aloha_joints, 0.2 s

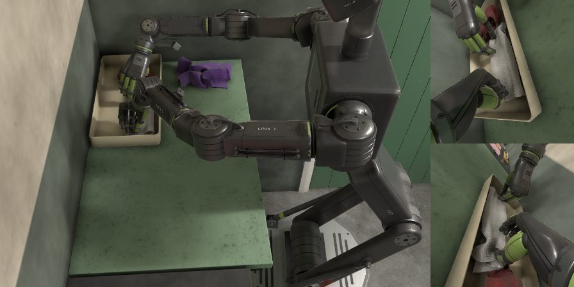R joints 66 31 -53 41 104 -72 -91, 639 -242 890, 23 13 -96, 12 98 16, 43, tips 15 17 123, 21 76 125, 4 74 125, -12 75 121, -28 77 109. L joints 83 -1 -97 52 77 -52 -10, 613 -70 889, 17 28 -94, -47 87 18, 0, tips 15 -48 122, 21 -53 125, 7 -49 125, -13 -47 121, -27 -49 109. Torso joints 425. Base. Camera 312 957 1959, 3 -68 -74, -100 -5 0
[1.457, -0.021, -1.694, 0.906, 1.346, -0.901, -0.171, 0.00, 0.015, -0.048, 0.122, 0.021, -0.053, 0.125, 0.007, -0.049, 0.125, -0.013, -0.047, 0.121, -0.027, -0.049, 0.109, 1.151, 0.540, -0.919, 0.707, 1.812, -1.262, -1.589, 0.45, 0.015, 0.017, 0.123, 0.021, 0.076, 0.125, 0.004, 0.074, 0.125, -0.012, 0.075, 0.121, -0.028, 0.077, 0.109, 0.425, 0.000, 0.000, 0.000]

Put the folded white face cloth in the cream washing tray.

[1.452, -0.023, -1.697, 0.900, 1.346, -0.902, -0.175, 0.00, 0.020, -0.078, 0.104, 0.019, -0.032, 0.115, 0.005, -0.039, 0.119, -0.013, -0.047, 0.122, -0.027, -0.049, 0.109, 1.163, 0.530, -0.914, 0.651, 1.813, -1.281, -1.626, 0.27, 0.016, 0.036, 0.121, 0.021, 0.070, 0.124, 0.004, 0.069, 0.124, -0.012, 0.072, 0.121, -0.028, 0.074, 0.109, 0.425, 0.000, 0.000, 0.000]
